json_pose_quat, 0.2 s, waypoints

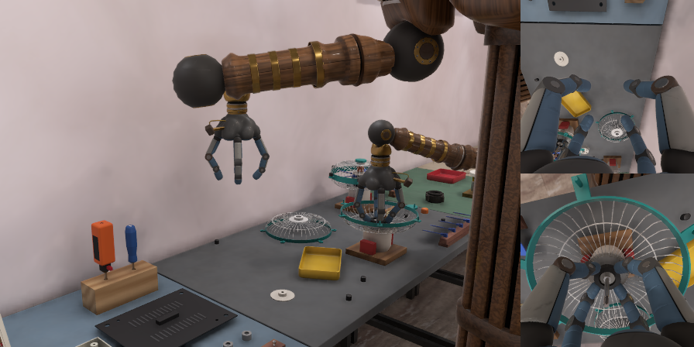R 469 -35 123, 0 -3 -100, 58 82 -3, 42, tips 0 -30 178, 31 0 178, -1 32 178, -31 -1 178. L 578 418 299, 0 0 -100, 41 91 0, 87, tips 0 54 179, 53 0 179, 0 -53 179, -53 0 179. Base. Camera -731 1031 653, 86 -45 -24, -47 -89 0
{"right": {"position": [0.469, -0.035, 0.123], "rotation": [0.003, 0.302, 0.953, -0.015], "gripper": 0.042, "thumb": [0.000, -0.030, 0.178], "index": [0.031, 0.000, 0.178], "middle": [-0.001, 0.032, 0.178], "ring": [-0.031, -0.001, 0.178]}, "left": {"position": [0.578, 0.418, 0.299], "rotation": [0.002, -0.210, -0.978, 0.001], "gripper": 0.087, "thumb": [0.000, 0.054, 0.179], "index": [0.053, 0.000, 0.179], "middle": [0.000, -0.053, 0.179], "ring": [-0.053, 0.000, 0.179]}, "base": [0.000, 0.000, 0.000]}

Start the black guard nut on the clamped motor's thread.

{"right": {"position": [0.469, -0.035, 0.120], "rotation": [-0.001, 0.665, 0.747, -0.018], "gripper": 0.028, "thumb": [-0.001, -0.016, 0.171], "index": [0.011, 0.002, 0.169], "middle": [0.000, 0.011, 0.168], "ring": [-0.016, 0.000, 0.172]}, "left": {"position": [0.579, 0.417, 0.298], "rotation": [0.000, -0.215, -0.977, 0.001], "index": [0.054, 0.000, 0.179], "ring": [-0.054, 0.000, 0.179]}, "base": [0.000, -0.001, 0.000]}
